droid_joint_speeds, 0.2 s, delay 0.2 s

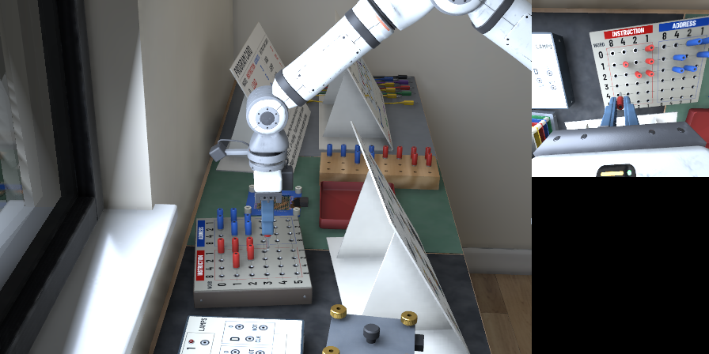R joints 1 47 85 0 48 -1, 678 -7 142, 0 0 -100, 1 -100 0, 12. Torso joints 512. Base. Camera 703 1344 880, -1 -90 -43, -100 2 0

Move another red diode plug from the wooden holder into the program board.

[0.00, 0.00, -0.01, 0.00, 0.01, 0.00, 1.00, 0.000, 0.000, 0.000, 0.00]
